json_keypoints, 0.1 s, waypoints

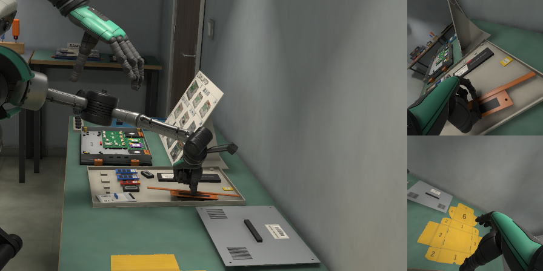R 438 -195 443, 0 0 -100, 100 0 0, 96, tips 15 -12 123, 21 106 124, 4 106 125, -13 107 122, -28 104 102. L 581 350 16, 0 0 -100, 30 -96 0, 0, tips 18 -38 105, 21 -58 107, 6 -44 65, -10 -41 57, -21 -41 53. Base. Camera 681 -1266 658, -5 96 -27, 99 7 8
{"right": {"points": [438.6, -195.2, 563.5, 380.5, -195.4, 443.5, 496.5, -195.3, 443.4], "thumb": [15.0, -12.0, 123.1], "index": [21.1, 105.6, 124.2], "middle": [3.9, 106.3, 125.3], "ring": [-12.5, 106.7, 121.6], "little": [-28.1, 104.4, 102.2]}, "left": {"points": [580.9, 350.3, 136.3, 583.7, 340.9, 16.3, 577.8, 360.0, 16.3], "thumb": [18.2, -37.8, 105.0], "index": [21.2, -58.2, 107.2], "middle": [6.3, -43.8, 64.8], "ring": [-9.6, -40.8, 57.4], "little": [-21.4, -40.9, 52.5]}, "base": [0.0, 0.0, 0.000]}

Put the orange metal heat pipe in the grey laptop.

{"right": {"points": [437.8, -195.4, 563.4, 379.7, -195.4, 443.4, 495.7, -195.4, 443.4]}, "left": {"points": [577.1, 355.7, 169.6, 580.5, 345.9, 49.6, 574.5, 365.3, 49.6], "thumb": [19.1, -49.8, 99.1], "index": [20.3, -46.2, 101.2], "middle": [6.3, -44.8, 62.4], "ring": [-10.1, -41.5, 56.6], "little": [-21.1, -40.9, 52.5]}, "base": [-0.8, 0.2, 0.000]}
